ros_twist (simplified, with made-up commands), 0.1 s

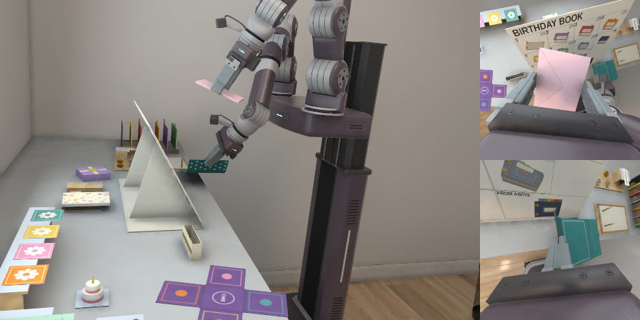R 378 82 918, 50 -39 -77, 2 -89 46, 0. L 411 293 1176, 44 -21 -87, -43 -90 0, 87. Base. Camera 689 1392 1278, -29 -92 -25, -96 28 9

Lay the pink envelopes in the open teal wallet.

right_twist: {linear: {x: 0.001, y: 0.001, z: -0.010}, angular: {x: -0.04, y: 0.03, z: 0.00}}
right_gripper: {position: 0.002}
left_twist: {linear: {x: 0.000, y: 0.000, z: 0.000}, angular: {x: 0.00, y: 0.00, z: 0.00}}
left_gripper: {position: 0.082}
cmd_vel: {linear: {x: 0.000, y: 0.000}, angular: {z: 0.00}}
